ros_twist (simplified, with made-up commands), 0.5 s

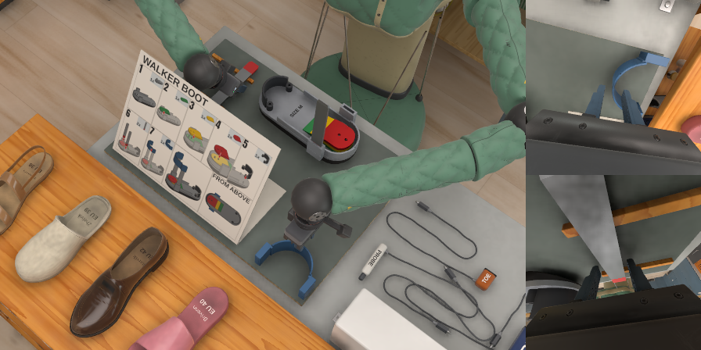R 578 -186 33, -56 9 -82, -15 -99 0, 48. L 909 210 101, 0 0 -100, 99 -15 0, 30. Camera 1565 444 1673, -42 -22 -88, -51 86 2

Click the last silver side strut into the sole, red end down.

right_twist: {linear: {x: -0.001, y: 0.000, z: -0.002}, angular: {x: 0.00, y: 0.00, z: 0.00}}
right_gripper: {position: 0.016}
left_twist: {linear: {x: 0.000, y: 0.000, z: 0.000}, angular: {x: 0.00, y: 0.00, z: 0.00}}
left_gripper: {position: 0.030}
